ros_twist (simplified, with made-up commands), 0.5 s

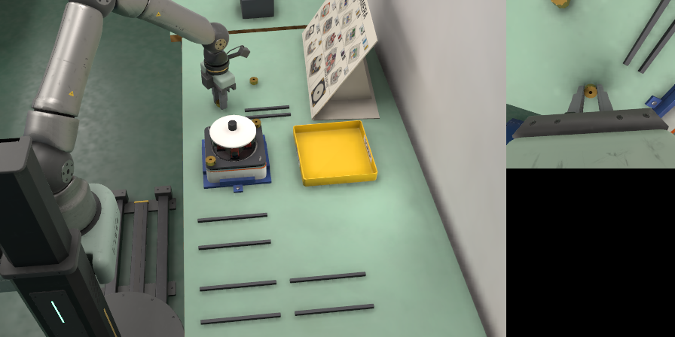R 461 -373 816, 0 0 -100, -86 -51 0, 23. Base. Camera -815 -398 1912, 67 -3 -74, -8 -100 -3

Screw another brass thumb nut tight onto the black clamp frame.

twist: {linear: {x: -0.028, y: 0.006, z: 0.086}, angular: {x: 0.00, y: 0.00, z: 0.59}}
gripper: {position: 0.000}
cmd_vel: {linear: {x: 0.000, y: 0.000}, angular: {z: 0.000}}
